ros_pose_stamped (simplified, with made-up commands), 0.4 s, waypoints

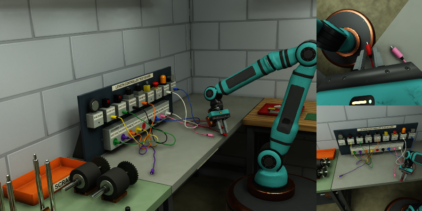R 285 128 20, -44 24 -87, 48 88 0, 24. Camera -695 1761 668, 64 -72 -25, -75 -65 -5
pose: {position: {x: 0.2849, y: 0.1276, z: 0.0205}, orientation: {x: -0.239, y: -0.936, z: -0.064, w: 0.251}}
gripper: {position: 0.0235}

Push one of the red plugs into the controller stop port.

pose: {position: {x: 0.2850, y: 0.1271, z: 0.0353}, orientation: {x: -0.240, y: -0.936, z: -0.063, w: 0.251}}
gripper: {position: 0.0195}
